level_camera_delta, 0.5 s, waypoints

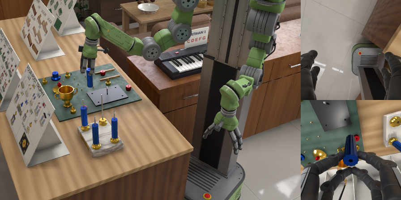R -276 964 1592, -21 98 -5, 26 1 -96, 21, tips 18 -18 146, 18 18 146, -18 7 146, -18 -3 146. L 346 1048 1196, 0 100 0, -78 0 63, 126, tips 18 74 147, 18 -74 147, -18 -74 147, -18 74 147. Base. Camera 1956, 2 58 82, 100 -4 0

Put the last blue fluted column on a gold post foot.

R575415335499456501485t500512495i500482493m500482491r500520489 L500500500500500500500 B500500500
